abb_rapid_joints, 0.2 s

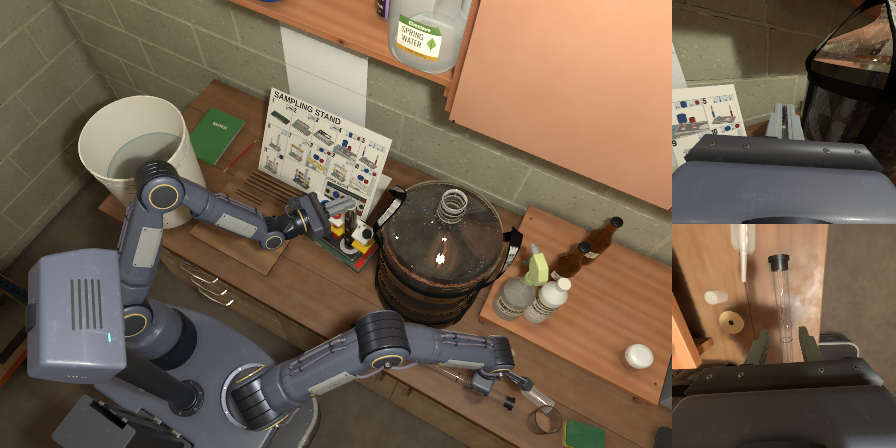R joints 27 40 -35 73 8 52 32, 397 -625 106, 0 -9 -100, -100 -5 0, 42. L joints -22 49 7 106 -7 -53 -19, 587 -120 297, 81 -58 0, -58 -81 0, 5. Torso joints 581. Base. Camera 8 -456 1448, 39 25 -89, 51 -86 -2
T_ROB_R: MoveAbsJ [27.3,40.0,-34.9,72.7,8.0,52.1,32.0], vmax, fine, tool0;
T_ROB_R: g_MoveTo 41.5;
T_ROB_L: MoveAbsJ [-22.4,49.0,7.1,105.9,-6.8,-52.7,-18.8], vmax, fine, tool0;
T_ROB_L: g_MoveTo 4.9;
Set_torso [580.9];
Set_base [0.0,0.0,0.0];

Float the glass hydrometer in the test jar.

T_ROB_L: g_MoveTo 23.9;
